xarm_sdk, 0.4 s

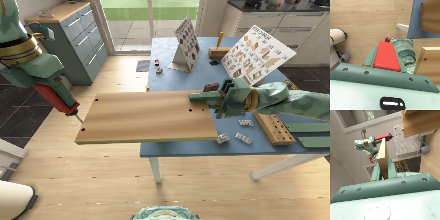R 393 -78 308, -4 100 -1, 0 -1 -100, 15. L 402 281 307, 1 2 -100, -24 -97 -2, 42. Base. Head 0 50. Camera 161 -3 548, 64 0 -77, 0 -100 0
right.set_servo_cartesian([392.6, -77.8, 308.1, -90.3, 0.3, 2.0])
right.set_gripper_position(114)
left.set_servo_cartesian([402.1, 280.5, 307.1, -178.8, -0.1, -13.7])
left.set_gripper_position(323)
base.move(0.0, 0.0, 0.0)
head.move(-0.1, 50.1)

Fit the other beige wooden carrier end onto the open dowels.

right.set_servo_cartesian([391.0, -75.3, 309.7, -89.7, 0.4, 2.0])
right.set_gripper_position(0)
left.set_servo_cartesian([400.6, 283.0, 308.0, -178.9, -0.3, -13.7])
left.set_gripper_position(246)
base.move(5.2, -9.1, 0.0)
